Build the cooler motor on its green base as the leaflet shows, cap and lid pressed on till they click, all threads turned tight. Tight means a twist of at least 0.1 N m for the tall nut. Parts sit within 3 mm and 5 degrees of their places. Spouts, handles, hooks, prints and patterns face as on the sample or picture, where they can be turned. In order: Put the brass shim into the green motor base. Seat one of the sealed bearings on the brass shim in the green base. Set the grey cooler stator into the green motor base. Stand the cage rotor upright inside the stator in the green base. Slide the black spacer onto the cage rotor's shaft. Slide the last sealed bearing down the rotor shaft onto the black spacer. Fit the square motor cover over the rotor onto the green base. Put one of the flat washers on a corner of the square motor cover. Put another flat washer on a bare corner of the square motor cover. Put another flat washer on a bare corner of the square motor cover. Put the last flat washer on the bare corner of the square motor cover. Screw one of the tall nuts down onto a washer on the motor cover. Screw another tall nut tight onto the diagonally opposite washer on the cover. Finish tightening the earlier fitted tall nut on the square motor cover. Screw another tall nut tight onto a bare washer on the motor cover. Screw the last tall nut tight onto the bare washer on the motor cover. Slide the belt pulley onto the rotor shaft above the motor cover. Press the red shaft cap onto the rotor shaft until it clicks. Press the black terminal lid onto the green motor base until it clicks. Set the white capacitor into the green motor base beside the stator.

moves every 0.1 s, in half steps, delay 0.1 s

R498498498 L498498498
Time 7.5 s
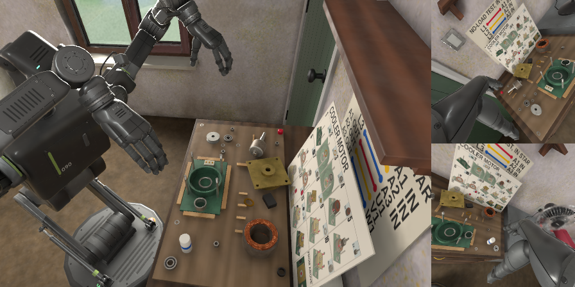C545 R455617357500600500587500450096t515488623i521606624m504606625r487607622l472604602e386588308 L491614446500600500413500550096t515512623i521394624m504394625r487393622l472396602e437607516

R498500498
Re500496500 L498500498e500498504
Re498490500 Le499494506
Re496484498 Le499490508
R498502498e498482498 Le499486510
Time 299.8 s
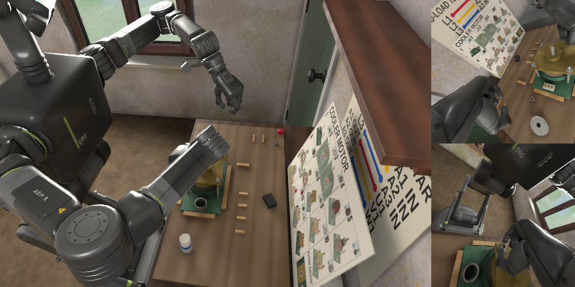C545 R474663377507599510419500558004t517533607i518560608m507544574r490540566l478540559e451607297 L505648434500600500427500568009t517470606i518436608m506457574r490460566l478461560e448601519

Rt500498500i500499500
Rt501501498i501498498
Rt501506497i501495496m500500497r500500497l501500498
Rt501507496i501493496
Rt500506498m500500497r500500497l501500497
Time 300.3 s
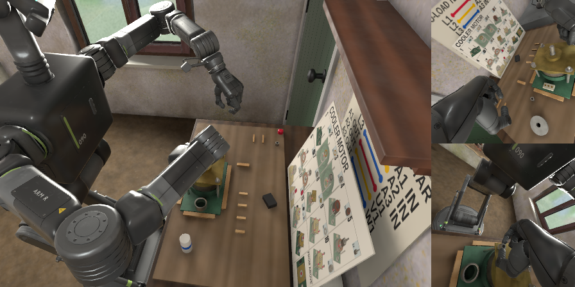C545 R473663377507599510419500558003t518533606i519558607m507544573r490540565l479540559e451606297 L505648434500600500427500568009t517470606i518436608m506457574r490460566l478461560e448601519

R499498498500504500500t500507498i501492497m500500497r500500497
R499498498501528498500m500500497r500500497l500500498
R501500498499558498500m500500497r500500497l500500498e468486459
R501500498499590498500i502492496m500500497r500500497l500500498
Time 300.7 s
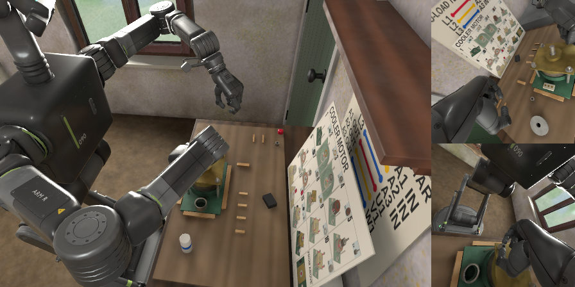C545 R474663377507599509423500563003t518534606i518558608m507544569r490540561l479540556e450606296 L505648434500600500427500568009t517470606i518436608m506457574r490460566l478461560e448601519

R501500496500604500500e447462445
R501500498502602501500m500500497r500501497l500501498e452446459
R501502496500588500500e464428481
R501502496501578498500i501492495m500500497l500501498
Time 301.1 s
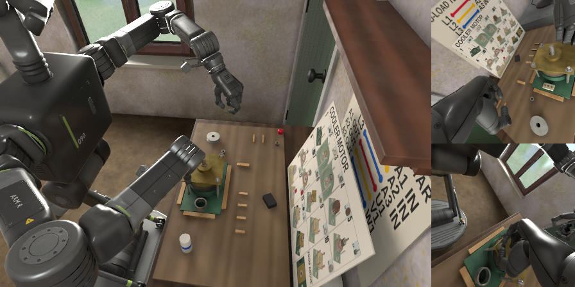C545 R474663377511599502476500597002t518534606i519558608m507544566r490540558l479540553e441599287 L505649434500600500427500568009t517470606i518436608m506457574r490460566l478461560e448601519

R501500496501570498500
R499500496500564500500m500501498r499501499l500501499e489438517
R499500496500560500500e497472512
R499502498500560500500e504514495
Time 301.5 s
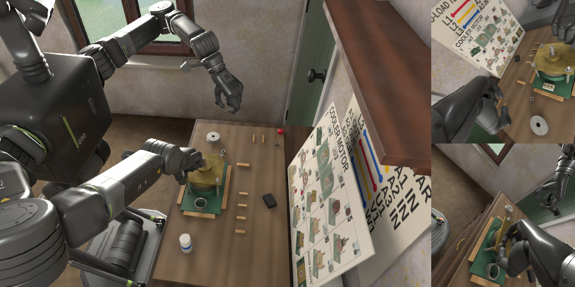C545 R474663376512599497520500598002t518534606i519558608m507544563r490541557l478541552e437585288 L505648434500600500427500568009t517470606i518436608m506457574r490460566l478461560e448601519

R499502498500568500500r500502499e515558490
R499502496500580500500e527582493
R499500496500594500500e542572519
R499500496500608500500
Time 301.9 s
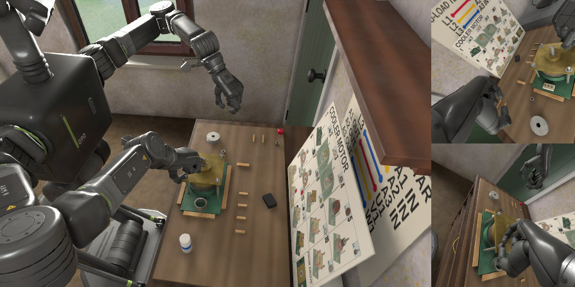C545 R474663376509599492565501576003t517534606i519558608m507545562r490543556l478542551e439592287 L505648434500600500427500568009t517470606i518436608m506457574r490460566l478461560e448601519

R499500496499616498500
R499500496499620498500e570488608
R499500496498620499500e563484612
R499498498498620499500e551470617
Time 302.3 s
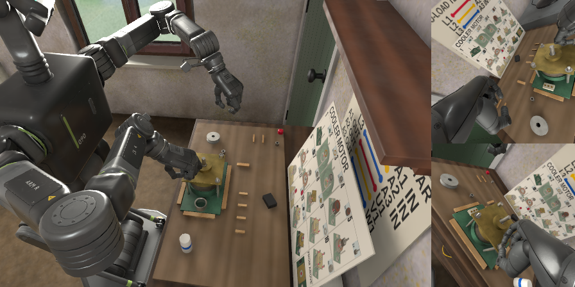C545 R474663375501599489599500511003t517534606i519558608m507545562r490543556l478542551e451597301 L505648434500600500427500568009t517470606i518436608m506457574r490460566l478461560e448601519

R497498497498620499500e535454616
R497498497498620499500e522454602
R497500497499620502500e511462583
R497500497499622502500e503462574
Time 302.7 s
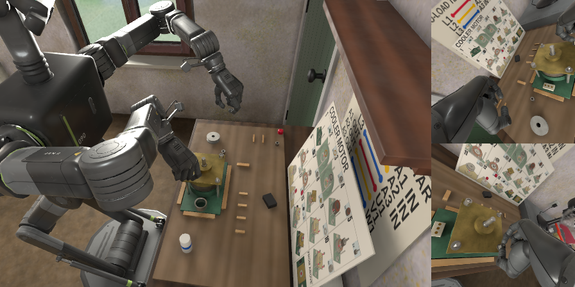C545 R473663375493599491576500435003t517534606i519558608m507545562r490543556l478542551e459589322 L505648434500600500427500568009t517470606i518436608m506457574r490460566l478461560e448601518

R497498497499616502500e500468558
R497498497499602502500e497474545
R497498497500578500500
R499498498500544500500
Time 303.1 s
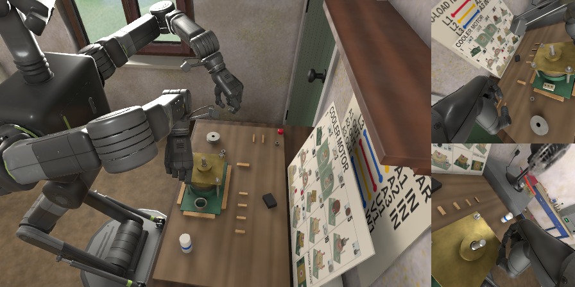C545 R473663376489599498517500401003t517534606i519558608m507545562r490543556l478542551e459583334 L505648434500600500427500568009t517470606i518436608m506457574r490460566l478461560e448601518

Rt502507496
hold
R496500499501500502500
Rt502506497i500494497
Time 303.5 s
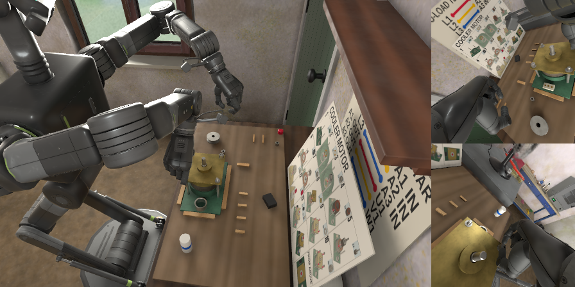C545 R473663376489599501490500400003t517533606i519557608m507545562r490543556l478542551e459583335 L505648434500600500427500568009t517470606i518436608m506457574r490460566l478461560e448601518

Rt501503499i500497499
Rt499500500i501500500
Rt499499500i500501500
Rt499498500i500502500
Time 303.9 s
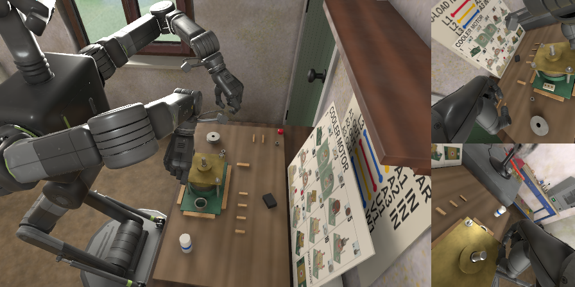C545 R473663376488599501490500400003t518533607i519558608m507545562r490543556l478542551e459583334 L505648434500600500427500568009t517470606i518436608m506457574r490460566l478461560e448601518

Rt500497501i500503500
R499498498t500495501i500504500
Rt500496500
Rt500499499i499503500m500499503r500499502l500499501
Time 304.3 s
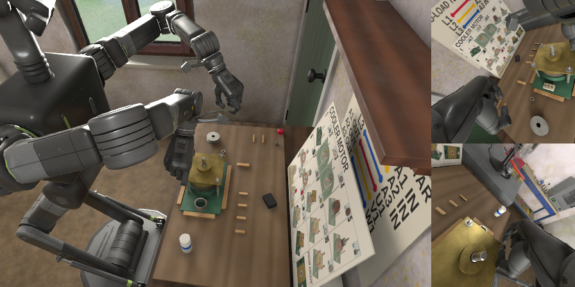C545 R473664376488599501490500400008t517530607i519561608m507545562r490543556l478542551e459583334 L505648434500600500427500568009t517470606i518436608m506457574r490460566l478461560e448601518

Rt500501499m500499506r500496503l500500503
Rr500499505l500499503
Rt500501500m500500506r500499504l501497504
Rm499500506r500502505l501498505
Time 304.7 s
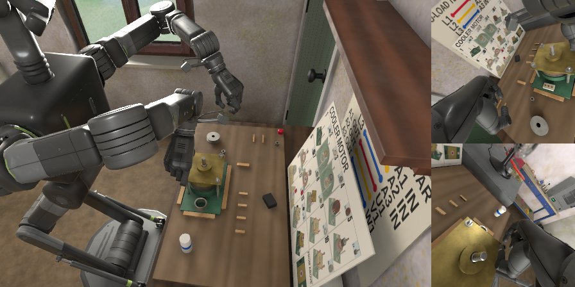C545 R473663376488599501490500400010t517529606i518564608m507544568r490541560l478541554e459583334 L505648434500600500427500568009t517470606i518436608m506457574r490460566l478461560e448601518

R496498499500480500500m499500505r500499505l500500503
R499498498500452500500r500499504l500501503
R499498498500420500500m500500502r500499503l500500502e489474495
R499498498500398500500
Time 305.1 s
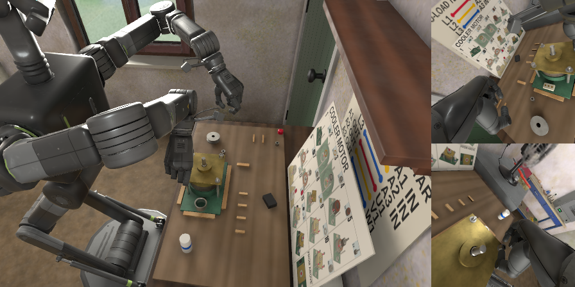C545 R473663375488599498511500401010t517529606i518564608m506544573r490540565l478540558e459582334 L505648434500600500427500568009t517470606i518436608m506457574r490460566l478461560e448601518

R499498498500386500500
R501498498502382501500
R501498498502382501500e476480439
R501498498500382500500
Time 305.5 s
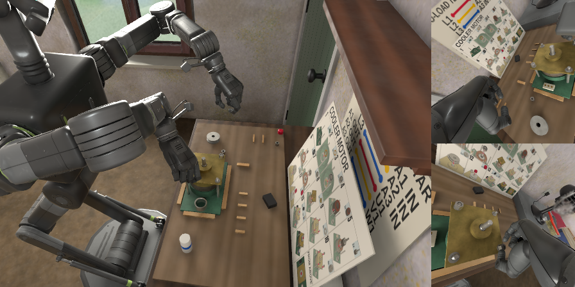C545 R473663375492599491578501437010t517529606i518564608m506544574r490540566l478539560e456577328 L505648434500600500427500568009t517470606i518436608m506457574r490460566l478461560e448601518

R500498500501382498500e463488412
R500500500502380501500
R498500499502382501500e448506393
R499498498500382500500
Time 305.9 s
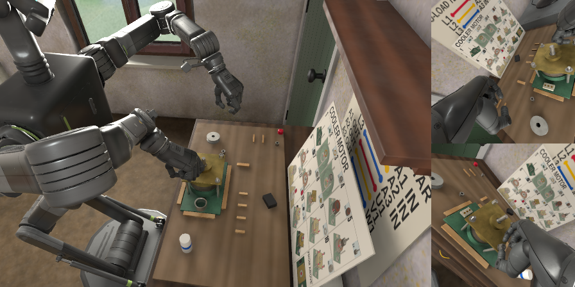C545 R474664376501599488599501514010t517529606i518564608m506544574r490540566l478539560e449575312 L505648434500600500427500568009t517470606i518436608m506457574r490460566l478461560e448601518

R498498499500390500500e446498422
R500500500502398501500e453484453
R500498500502412501500
R502496501502436501500
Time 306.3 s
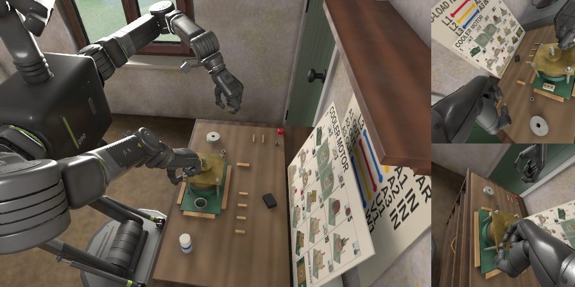C545 R473664376508599490569501572010t517529606i518564608m506544574r490540566l478539560e439575296 L505648434500600500427500568009t517470606i518436608m506457574r490460566l478461560e448601519

R502496501502460501500e489446538
R502498501502472501500
R501498498500476500500e497478518
R501498498501476498500
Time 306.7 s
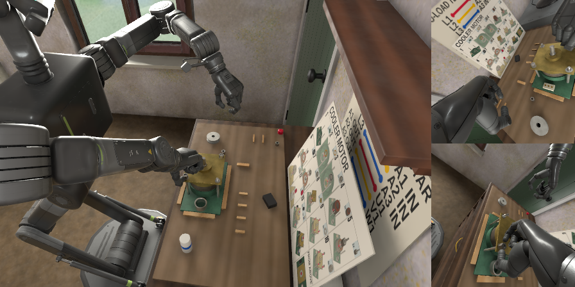C545 R474664376511599495539501592010t517529606i518564608m506544574r490540566l478539560e436564303 L505648434500600500427500568009t517470606i518436608m506457574r490460566l478461560e448601519

R497500497500474500500
R497498497502474501500
R496498499500474500500
R498498499500470500500e507574456
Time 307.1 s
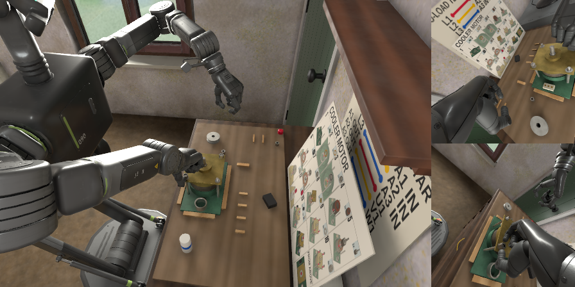C545 R474663376511599497523500597010t517529606i518564608m506544574r490540566l478539560e436573295 L505648434500600500427500568009t517470606i518436608m506457574r490460566l478461560e448601518

R498498501500452500500e514610454
R496500501500430500500e522640461
R497500497500412500500
R499498496502398501500
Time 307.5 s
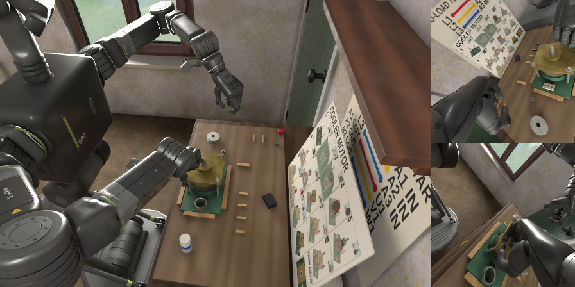C545 R474663377512599500493501600010t517529606i518564608m506544574r490540566l478539560e439593287 L505648434500600500427500568009t517470606i518436608m506457574r490460566l478461560e448601519

R498496501502390501500
R495498503502400501500e550528556
R496498501500424500500
R496498499500456500500
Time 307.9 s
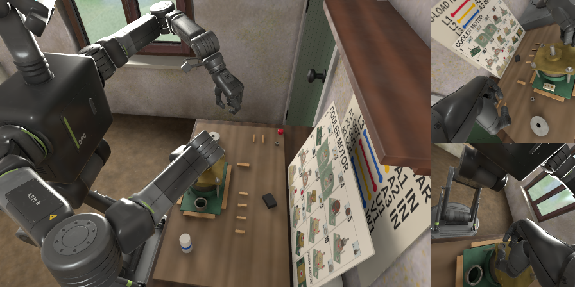C545 R474663377509599509431500573010t517529606i518564608m506544574r490540566l478539560e448606293 L505648434500600500427500568009t517470606i518436608m506457574r490460566l478461560e448601519

hold
hold
hold
Rt500501500i499499500
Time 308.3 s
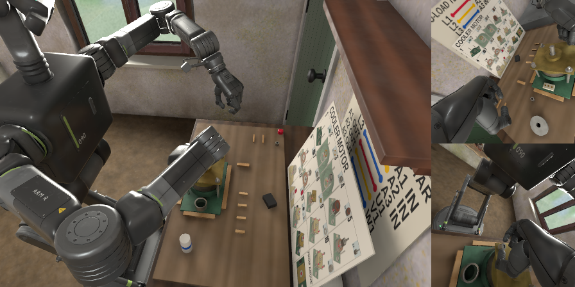C545 R473663377507599510419499558010t517529606i518564608m506544574r490540566l478539560e451606297 L505648434500600500427500568009t517470606i518436608m506457574r490460566l478461560e448601519

Rt500505500i500495500
hold
Ri501495500
Rt501498500i501495500
Ri500495500
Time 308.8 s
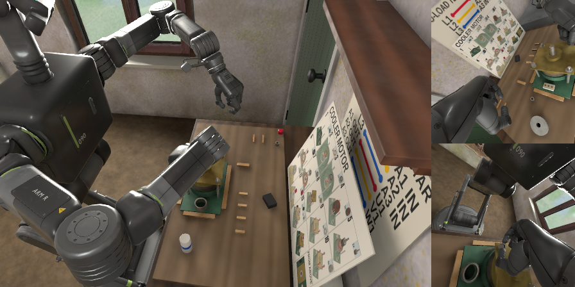C545 R474663377507599510419500558004t517533607i518560608m506544574r490540566l478539560e451606297 L505648434500600500427500568009t517470606i518436608m506457574r490460566l478461560e448601519

Rt500500498i500498498m500500499r500500499
Rt500505498i500496497m500500497r500500497l501500498
Rt500508496i501494495
Rt501506497m500500497r500500497l501501497
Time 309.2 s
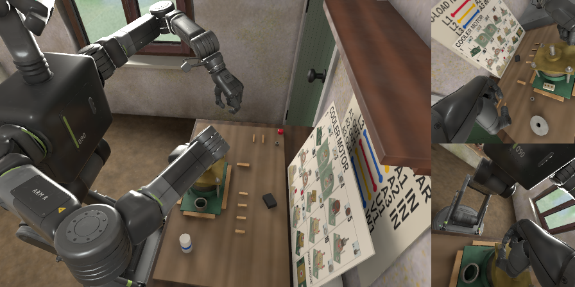C545 R473663377507599510419500558003t518533606i518558608m506544573r490540564l479539559e451606297 L505648434500600500427500568009t517470606i518436608m506457574r490460566l478461560e448601519

Rt501507497i502492496m500500497r500500497
R499498498500520500500m500500497r500500497l501500498
R499498498498550499500m500500497r500500497l500500498
R499500498499580498500m500500497r500500497l500500498e459482448
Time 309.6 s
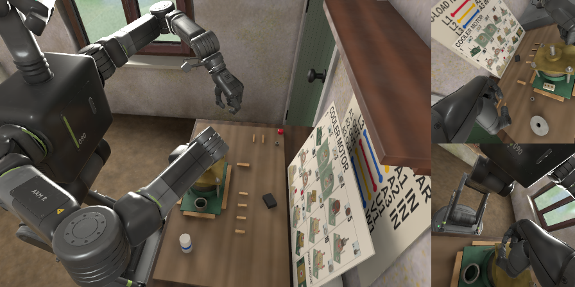C545 R474663377507599509424500565002t518534606i519558608m506544569r490540561l479540556e450606297 L505649434500600500427500568009t517470606i518436608m506457574r490460566l478461560e448601519

R499500496499602498500
R499500496501604498500m500500497r500501497l500501498e451450452
R499500498502594501500e458430473
R499500496500582500500m500500497l500501498
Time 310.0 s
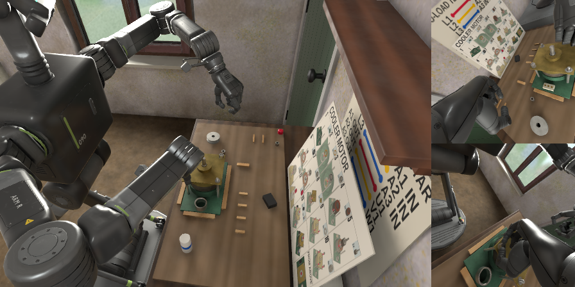C545 R474663377512599502479501598002t518534606i519558608m506544566r490541558l479540553e441601287 L505648434500600500427500568009t517470606i518436608m506457574r490460566l478461560e448601519

R499500496500572500500
R499500498501564498500m500501498r499501499l500501498
R499500498501560498500e494460513
R499500498500558500500e502506499
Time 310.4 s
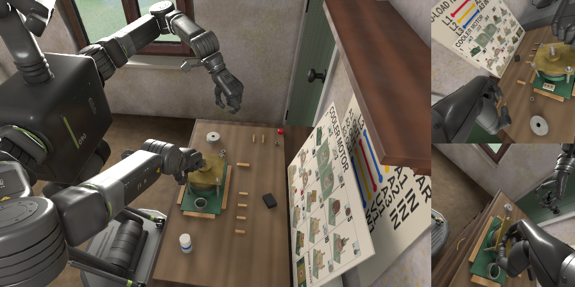C545 R474663376512599496527500596003t518534606i520558608m506544563r490542557l478542551e437585288 L505648434500600500427500568009t517470606i518436608m506457574r490460566l478461560e448601519

R497502497499566502500r500502499e511552484
R499502498500580500500e525580493
R499500496501594498500e538576511
R499500496501606498500
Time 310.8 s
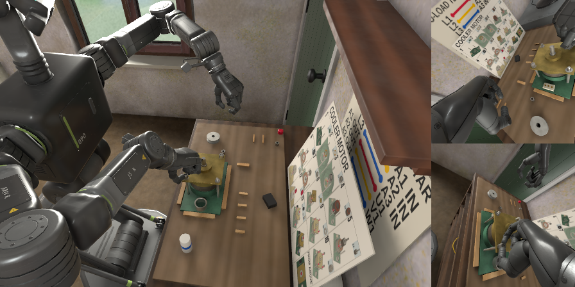C545 R474663376508599492568501573003t518534606i520558608m506545563r490543556l478542551e439592287 L505648434500600500427500568009t517470606i518436608m506457574r490460566l478461560e448601519

R499500496498614499500
R499500498498620499500e576494604
R499500498498620499500e569486614
R499498498498620499500e553476618
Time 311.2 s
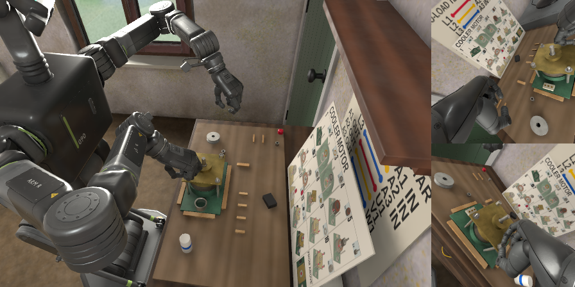C545 R474664375501599489599500515003t518534606i520558608m506545563r490543556l478542551e450597299 L505648434500600500427500568009t517470606i518436608m506457574r490460566l478461560e448601519

R497498497498620499500e537452615
R497498497498620499500e523448607
R497498497498620499500e513458589
R497498497499622502500e504460578
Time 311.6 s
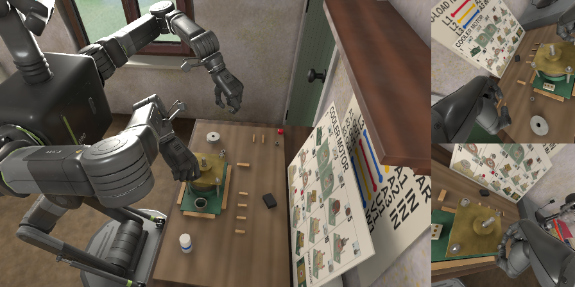C545 R473664375492599492572500431003t518534606i520558608m506545563r490543556l478542551e458590321 L505648434500600500427500568009t517470606i518436608m506457574r490460566l478461560e448601518

R497498497499620502500e498460564
R497498497500604500500e497472545
R499498498500582500500
R499498498501550502500
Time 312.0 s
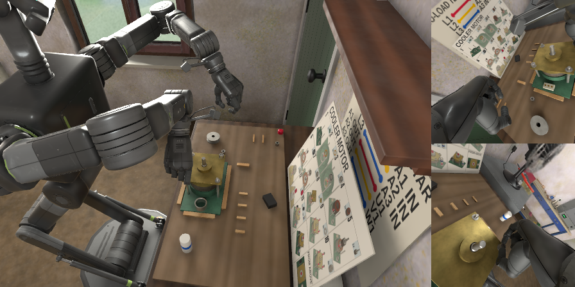C545 R473664376489599499505500400003t517534606i520558608m506545563r490543556l478542551e459583334 L505648434500600500427500568009t517470606i518436608m506457574r490460566l478461560e448601518

hold
hold
hold
Rt501503499i500496498
Rt500499500i500499500
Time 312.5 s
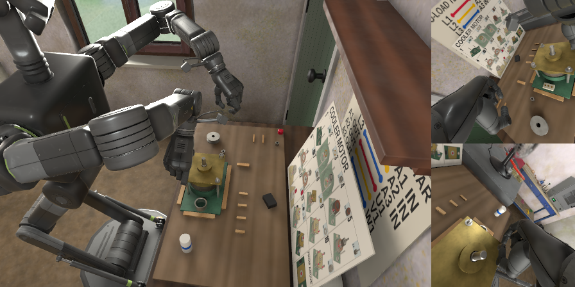C545 R473664376488599501490500400003t517534606i519558608m506545563r490543556l478542551e459584334 L505648434500600500427500568009t517470606i518436608m506457574r490460566l478461560e448601518

Ri500501500
Rt500498500i500502500
Rt500498500i500503500
R496498499500500500500t500497500i500503500
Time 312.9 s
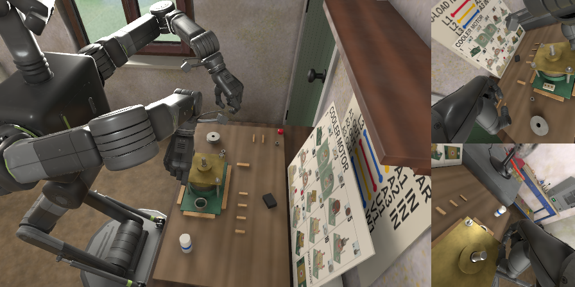C545 R473664376488599501490500400005t517532606i519559608m506545563r490543556l478542551e459584334 L505648434500600500427500568009t517470606i518436608m506457574r490460566l478461560e448601518

Rt500496501i500504500
Rt500497500
R498498499t501500500i499503500m500499504r500498504l500499503
Rm500499506r500499503
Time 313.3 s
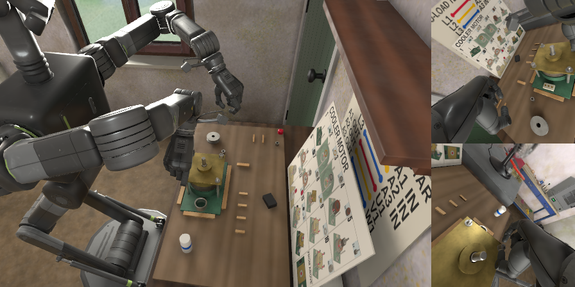C545 R473664376488599501490500400011t517528607i519563608m506545563r490543556l478542551e459584334 L505648434500600500427500568009t517470606i518436608m506457574r490460566l478461560e448601518

Rt500502500r500498507l501498506
Rm500500506r500499504l500499503
R499498498500486500500m500500506r500500504l501498504
R499498498500458500500i499500499r500500502l501499503
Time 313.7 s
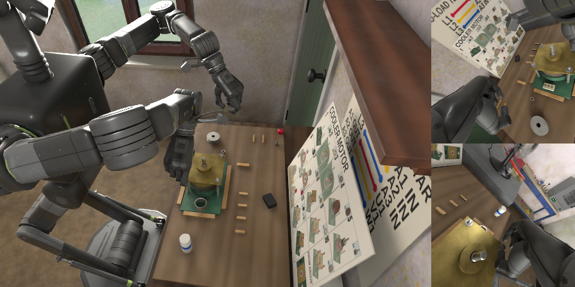C545 R473664376488599501490500400010t517530607i518564608m506544569r490541562l478540556e459584334 L505648434500600500427500568009t517470606i518436608m506457574r490460566l478461560e448601518

R499498498500426500500m500500503r500500502e490478497
R499498498502402501500r500500502
R499498498500388500500r500500502l500500501
R499498498500382500500r500499501e481474457
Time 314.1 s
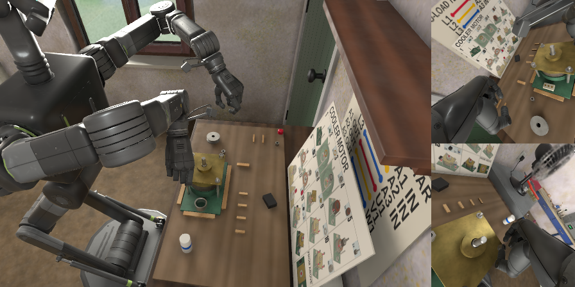C545 R473664375488599496533500406009t517530607i518565608m506544574r490541564l479539559e458580333 L505649434500600500427500568009t517470606i518436608m506457574r490460566l478461560e448601518

R499498498500382500500r500499501
R501498498502382501500e470478426
R500500500502382501500
R500498500500384500500
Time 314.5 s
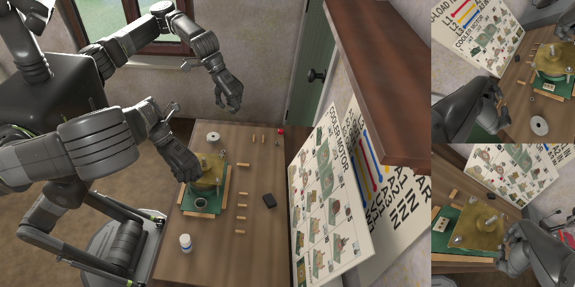C545 R473664375495599489592501460009t517530607i518565608m506543574r490540566l479539559e453576322 L505648434500600500427500568009t517470606i518436608m506457574r490460566l478461560e448601518

R500498500500382500500e451508390
R501498498502380501500e441506397
R499498498502388501500
R498498499502396501500e451488446
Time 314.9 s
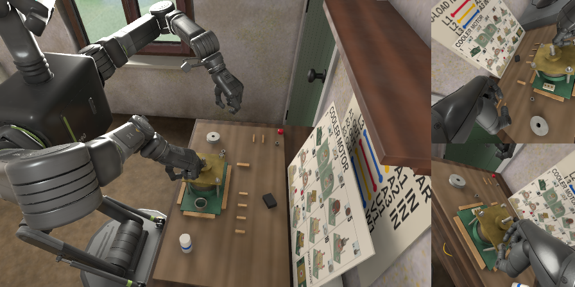C545 R474664376504599488592501539009t517530607i518565608m506544574r490540566l479539559e444576302 L505648434500600500427500568009t517470606i518436608m506457574r490460566l478461560e448601518

R500498500502408501500
R502498501502432501500e477450516
R502498501502458499500e488448534
R500498500502472499500e493450544
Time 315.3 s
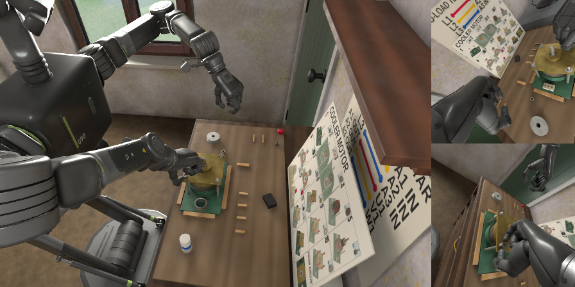C545 R473664376509599492554501584009t517530607i518565608m506544574r490540566l479539559e436571297 L505648434500600500427500568009t517470606i518436608m506457574r490460566l478461560e448601519

R501496498500476500500e497470526
R501498498500476500500
R498498499500474500500
R496500499500472500500
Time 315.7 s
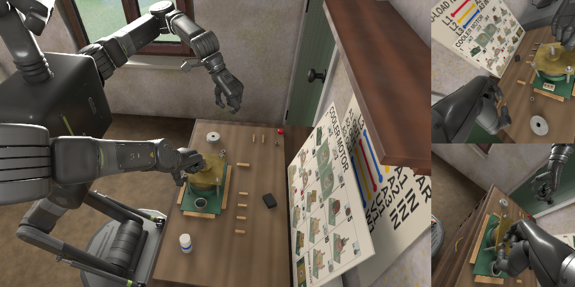C545 R474664376511599495534500594009t517530607i518565608m506544574r490540566l479539559e436565302 L505648434500600500427500568009t517470606i518436608m506457574r490460566l478461560e448601519

R497500497500474500500
R499498498500472500500e506576452
R498498501500456500500e511606449
R496500501500434500500e519632458
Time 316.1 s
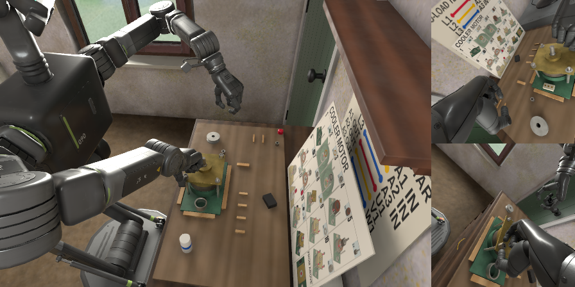C545 R474664376512599498516500599009t517530607i518565608m506544574r490540566l479539559e437579291 L505648434500600500427500568009t517470606i518436608m506457574r490460566l478461560e448601518

R496500499502416501500e529628486
R497498497502400501500
R496498499502392501500
R496496501500398500500e552530557
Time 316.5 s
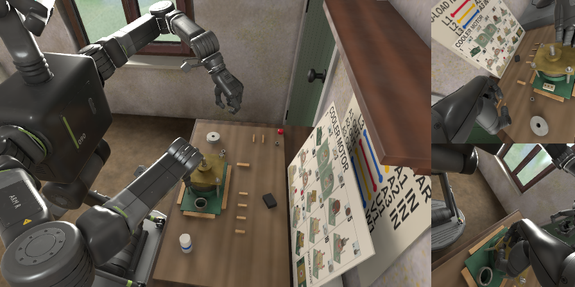C545 R474664376511599504464500593009t517530607i518565608m506544574r490540566l479539559e442602287 L505648434500600500427500568009t517470606i518436608m506457574r490460566l478461560e448601519

R496498501500418500500
R498498501500452500500
R498500499500480500500
R497498497
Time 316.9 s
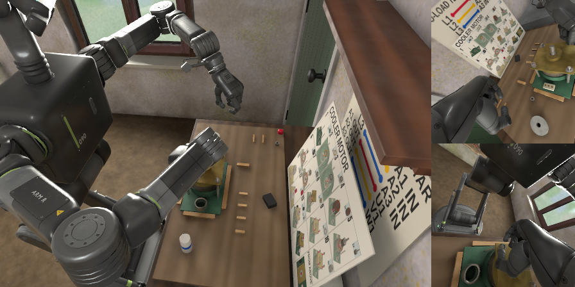C545 R473664377507599510420499560009t517530607i518565608m506544574r490540566l479539559e450607297 L505648434500600500427500568009t517470606i518436608m506457574r490460566l478461560e448601519

hold
hold
hold
Rt500503500i500497500
Rt500505500i500495500
